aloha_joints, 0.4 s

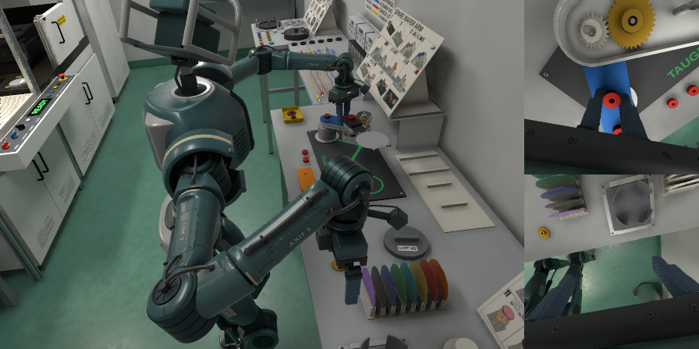R joints 99 99 -75 120 102 -111 24, 284 -445 263, 1 0 -100, -1 -100 0, 110. L joints 80 55 -83 77 -95 88 140, 526 379 108, 0 -1 -100, -88 -47 0, 23. Torso joints 440. Base. Camera 137 -890 837, 4 80 -60, 99 -11 -9
[1.405, 0.965, -1.447, 1.347, -1.655, 1.535, 2.442, 0.21, 1.726, 1.726, -1.303, 2.103, 1.772, -1.939, 0.419, 1.00, 0.440, 0.000, 0.000, 0.000]

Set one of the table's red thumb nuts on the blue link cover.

[1.413, 0.969, -1.468, 1.347, -1.643, 1.517, 1.533, 0.09, 1.726, 1.725, -1.304, 2.103, 1.771, -1.938, 0.420, 1.00, 0.441, 0.000, 0.000, 0.000]
